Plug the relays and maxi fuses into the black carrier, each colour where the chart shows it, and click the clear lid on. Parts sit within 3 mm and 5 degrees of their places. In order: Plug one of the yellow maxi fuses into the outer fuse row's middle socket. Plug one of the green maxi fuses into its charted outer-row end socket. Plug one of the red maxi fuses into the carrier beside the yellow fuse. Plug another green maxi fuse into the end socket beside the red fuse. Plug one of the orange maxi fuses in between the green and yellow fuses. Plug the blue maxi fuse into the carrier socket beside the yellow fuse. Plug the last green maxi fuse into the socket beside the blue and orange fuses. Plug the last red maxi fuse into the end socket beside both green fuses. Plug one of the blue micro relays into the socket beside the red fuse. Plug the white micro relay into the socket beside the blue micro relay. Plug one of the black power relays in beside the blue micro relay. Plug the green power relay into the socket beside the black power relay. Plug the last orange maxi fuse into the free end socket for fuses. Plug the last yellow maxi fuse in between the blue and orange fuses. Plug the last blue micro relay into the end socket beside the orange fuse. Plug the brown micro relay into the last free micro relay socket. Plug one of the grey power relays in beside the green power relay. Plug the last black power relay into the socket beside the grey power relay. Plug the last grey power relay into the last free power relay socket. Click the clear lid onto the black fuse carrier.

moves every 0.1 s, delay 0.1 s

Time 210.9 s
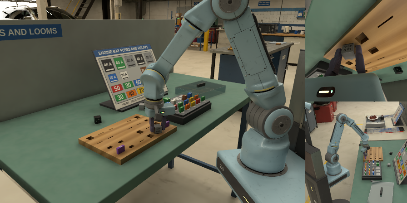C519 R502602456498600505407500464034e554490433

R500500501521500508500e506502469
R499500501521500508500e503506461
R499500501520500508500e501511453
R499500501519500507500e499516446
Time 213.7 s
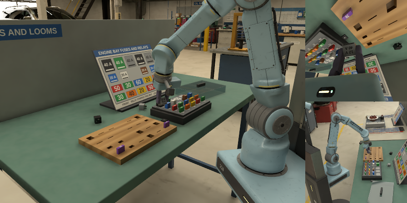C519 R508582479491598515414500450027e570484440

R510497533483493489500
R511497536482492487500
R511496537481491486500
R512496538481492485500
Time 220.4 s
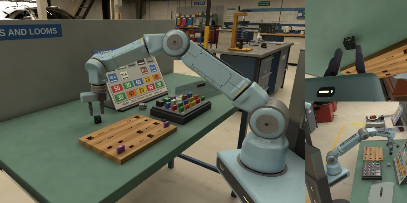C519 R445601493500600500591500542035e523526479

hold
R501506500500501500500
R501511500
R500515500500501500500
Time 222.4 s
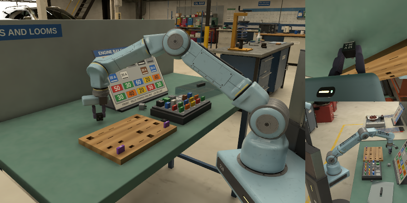C519 R448603491500600500595500533027e523525479

R535491465500534500500e522460473
R539493462499539500500e523460467
R536497466499536500500e521469471
R529501473500528500500
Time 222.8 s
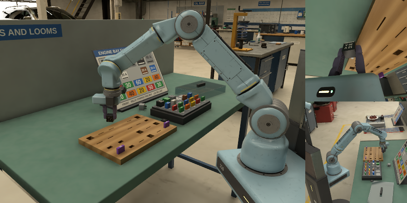C519 R463600476499600500598500482027e532509469

R517506483500518499500
R508509491500509499500
hold
hold
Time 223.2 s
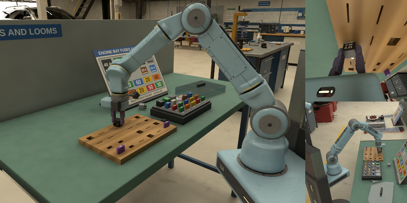C519 R470603470500600500591499459027e536504462

hold
R500501501
R500501500500500501510
R500500500500500500507
hold
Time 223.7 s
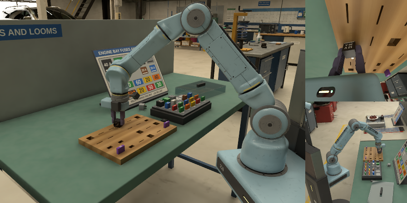C519 R470603470500600500591500460027e536504462

hold
hold
R501500500
R502500499499500501500
R502499499495500503500
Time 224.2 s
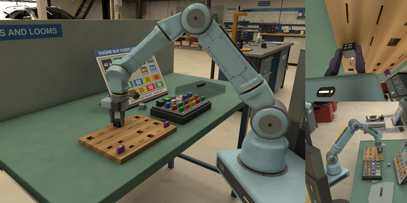C519 R470603470500600500592500460034e536504462

R501499500490500505500
R500499500482500508500
R500500499475500511500
R500500500471500513500
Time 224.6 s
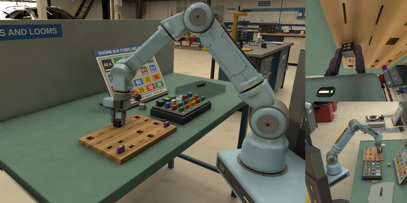C519 R471602469493599485592500460034e540504470

R499499500472500513500
R499499500478500510500
R500500501485500507500
R500501500492500504500
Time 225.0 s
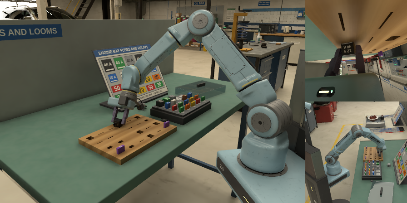C519 R470602469478583449592500460034e547510492

hold
hold
hold
R500500500500500500484
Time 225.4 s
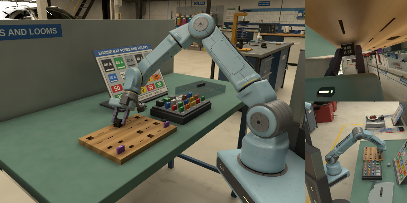C519 R470602469475579444592500460034e549513496

hold
hold
hold
hold
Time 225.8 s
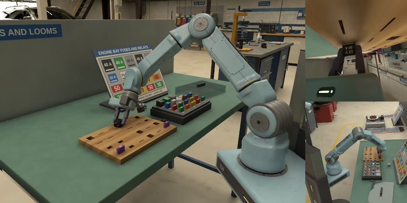C519 R470602469475579444592500460027e549513496

hold
R500498500500501499500
R502487502501502499500
R505474505503504499500
R513469513508510496500
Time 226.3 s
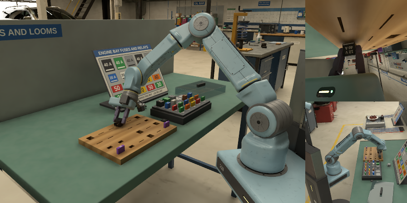C519 R471600470475579445591500458027e550511495

R519472521512516492500
R526481527515522488500
R530491532517525486500
R532495535517527483500
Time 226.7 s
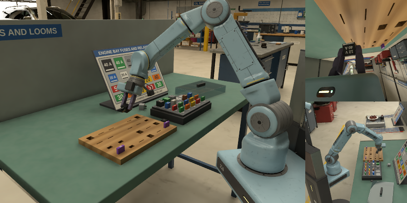C519 R478589478473590464579499439027e558497481

R532496536515527481500
R531496536513527480500
R532496537512527478500
R532497536509527477500
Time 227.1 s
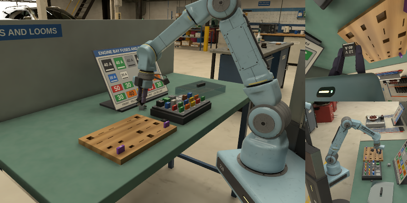C519 R492587494491599494548499412027e560492468

R531497536507527476500
R532497537504528475500
R532497536502527476500
R532497537499527476500
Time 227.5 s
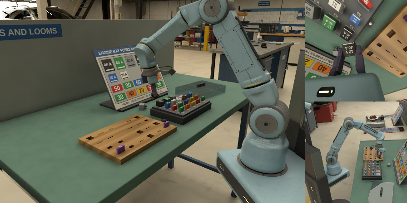C519 R506585509525597501508499400027e553495469

R531497537496527476500
R530498536494526477500
R530497535492525478500
R528497532491523480500
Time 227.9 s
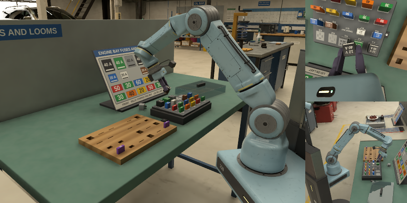C519 R519583525553583482469500405027e543506480

R524500528491521484500
R518510521492516488500
R512520515494511492500
R506525508
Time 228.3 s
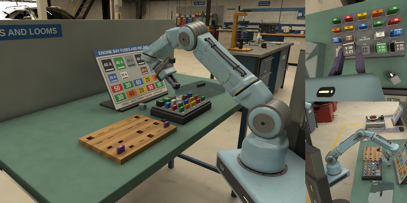C519 R529583537561565456442500419027e539520495

R502524503499502499500
R500515499
R500506500
hold
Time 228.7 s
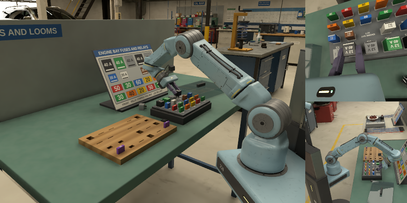C519 R530592539561562450437500422027e537527500

hold
hold
R500501500500500499500
R499502500
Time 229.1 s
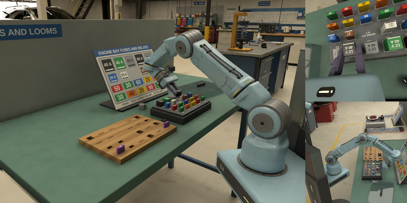C519 R530592539561562451437500422027e537527500

R499504500
R500505500
R500506500
R500506500
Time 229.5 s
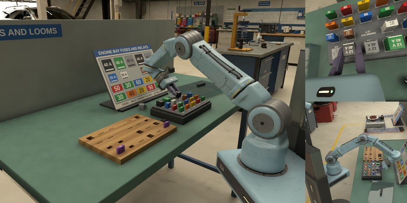C519 R530594539562561451437500422027e537528501

R500507500
R500507500
R500509501
R500510500
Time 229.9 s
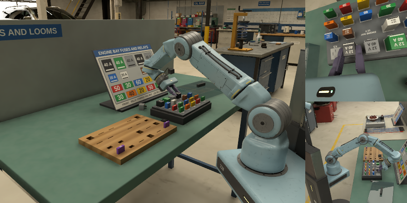C519 R530596539562561451437501422027e536529501

R500505500
R500502500
R500500500
R500499500
hold
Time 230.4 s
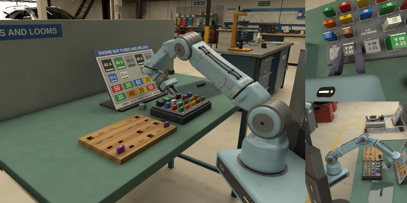C519 R530596539562561451437500422027e536529501

hold
R500499500499500500510
R500499500499500500508
R500499500500500500500
hold
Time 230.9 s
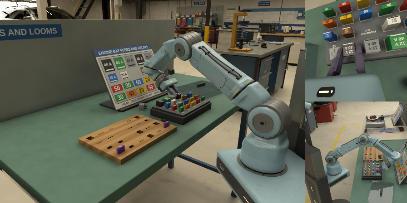C519 R530596539562561450437500422034e536529501

R500500500
R499500499
R497494500
R495481502
R492473504501502500500
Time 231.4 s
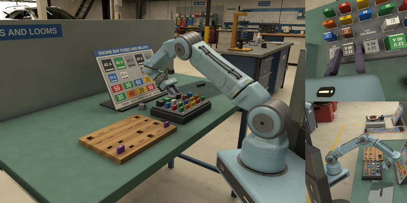C519 R529595539562561450437500422035e536529501

R489476504502508501500
R486486502503516503500
R484496500504524505500
R482502498506529505500
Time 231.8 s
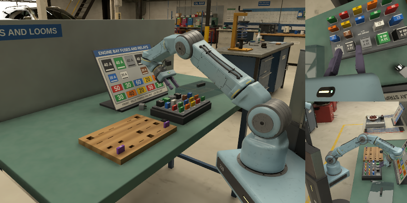C519 R525585540554564445428501430035e538528501

R481505498507531504500
R480505498507531503500
R481505499508532503500
R481505499509532502500
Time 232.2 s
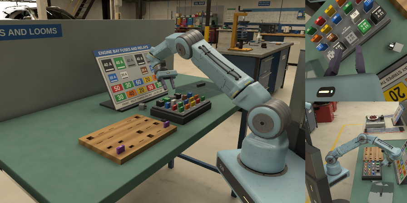C519 R517587539522572435405501468035e537527501

R481504498509533501500e479498475
R480505499509535500500e474502470
R480505499510536498500e472505467
R480505499510538497500e469510463
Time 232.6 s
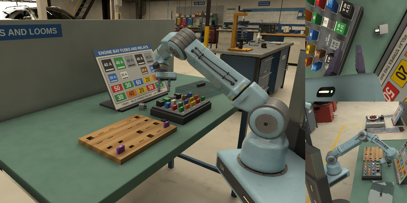C519 R508589539490581443402501519035e529527490

R480505498510540495500e465518460
R481505498509541494500e463527457
R481506498508542492500e463537459
R481506497506541491500e466545462
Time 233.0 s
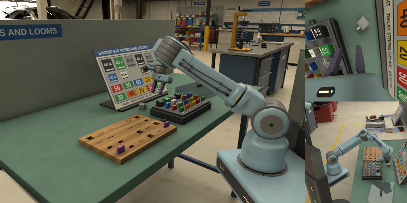C519 R500591538469590469430501571035e514534473

R481506496505542490500
R483507495503541490500
R485510495501537490500
R489513497500528492500
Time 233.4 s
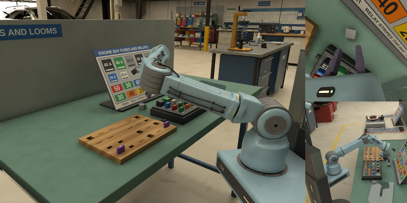C519 R492594536472596495484500599035e502555458

R492517498500517496500e493535495
R497516499500508498500
R499509500
hold
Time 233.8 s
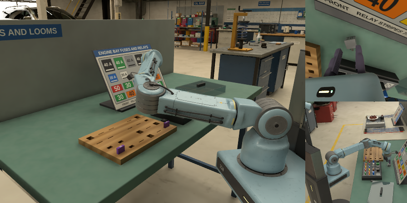C519 R489600535480598503514500599035e498570455

hold
R500506501500501501500
R499511502500502501500
R498514503500502500500
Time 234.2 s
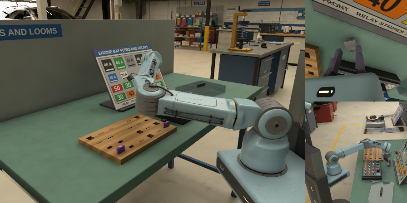C519 R489601535479598503515500599035e498571455

R498514502
R499510500
R499506500
hold
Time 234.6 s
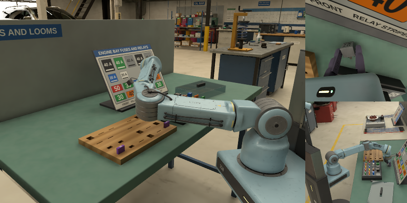C519 R488607536479598503516500599035e498576455

hold
hold
R500500500500500500483
hold
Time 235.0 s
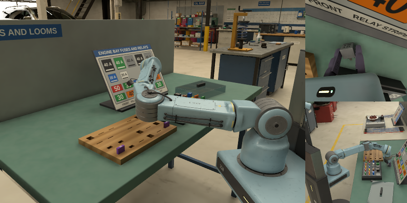C519 R488607536479598503516500599035e498577455

hold
hold
hold
hold
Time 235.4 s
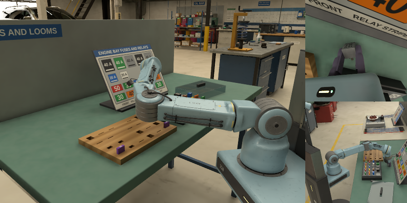C519 R488607536479598503516500599027e498577455

R500498499
R499491496500497500500
R497483490500492500500
R493484476500480500500
R490490462500469500500e501469470
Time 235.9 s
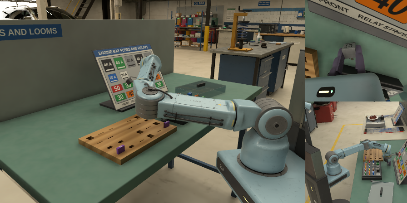C519 R487604534479598502511500599027e498572453

R487494452500461500500e502470464
R485495446500456499500
R485496442500454499500
R486497442500455500500
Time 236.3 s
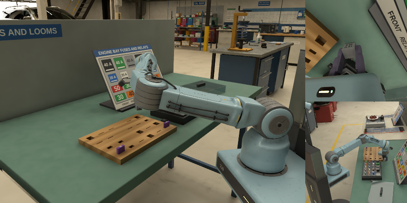C519 R482600514481598491456500590027e499558438

R488498448500460500500e512474464
R491501457500467499500e510483472
R494507472500478499500e505494483
R496510486499489500500e501502491
